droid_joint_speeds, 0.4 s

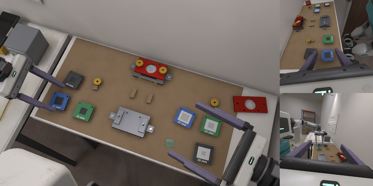R joints 34 12 12 107 101 -100 143, 434 -96 228, 3 100 -7, 100 -3 -1, 128. L joints 66 99 -72 112 -49 65 -71, 369 331 50, 19 -64 -74, -96 -28 0, 76. Torso joints 287. Camera 252 -98 844, 31 22 -92, 51 -86 -4

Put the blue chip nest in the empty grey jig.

[0.00, 0.00, 0.00, 0.00, 0.00, 0.00, 0.00, 0.00, -0.04, 0.00, -0.05, 0.01, 0.00, -0.07, -0.05, 0.41, 0.000]
